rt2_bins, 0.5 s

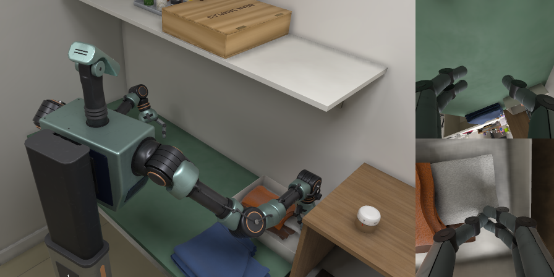R 486 -597 65, 6 -8 -99, -35 -94 5, 0, tips 0 -4 145, 12 6 146, -12 4 146. L 584 186 122, -11 -50 -86, 73 -62 27, 51, tips 0 34 145, 12 -33 147, -12 -34 147. Base. Camera -666 -780 1243, 71 39 -58, 51 -86 4

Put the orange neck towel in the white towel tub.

0 132 130 125 150 122 127 255 128 128 128 128 128 128 128 128 128 128 128 128 128 128 128 152 128 128 128 128 128 128 128 128 128 128 128 128
